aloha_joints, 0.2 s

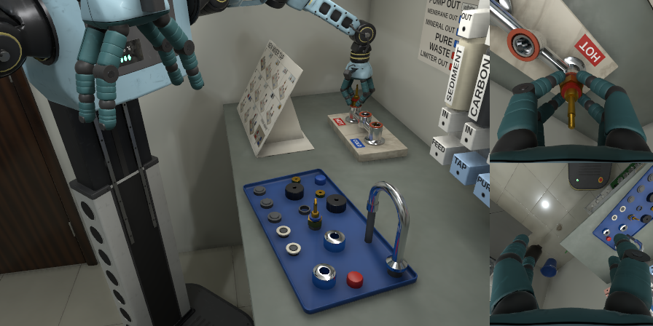R joints -22 134 46 119 -47 83 143, 366 -187 445, 0 0 -100, 0 100 0, 112, tips 19 -66 131, 19 66 131, -19 66 131, -19 -66 131. L joints 10 90 -53 55 -62 57 133, 264 710 103, 0 0 -100, -100 6 0, 14, tips 19 14 132, 19 -16 131, -19 -16 131, -19 16 131. Torso joints 829. Base. Camera 717 -435 586, -56 66 -51, 79 61 -7
[0.182, 1.578, -0.919, 0.960, -1.087, 0.992, 2.324, 0.12, 0.019, 0.014, 0.132, 0.019, -0.016, 0.131, -0.019, -0.016, 0.131, -0.019, 0.016, 0.131, -0.376, 2.341, 0.811, 2.083, -0.819, 1.454, 2.492, 1.00, 0.019, -0.066, 0.131, 0.019, 0.066, 0.131, -0.019, 0.066, 0.131, -0.019, -0.066, 0.131, 0.829, 0.000, 0.000, 0.000]

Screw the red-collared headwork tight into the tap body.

[0.182, 1.578, -0.919, 0.960, -1.087, 0.992, 2.324, 0.05, 0.019, 0.010, 0.130, 0.019, -0.011, 0.129, -0.019, -0.011, 0.129, -0.019, 0.011, 0.129, -0.376, 2.341, 0.811, 2.083, -0.819, 1.454, 2.492, 1.00, 0.019, -0.066, 0.131, 0.019, 0.066, 0.131, -0.019, 0.066, 0.131, -0.019, -0.066, 0.131, 0.829, 0.000, 0.000, 0.000]
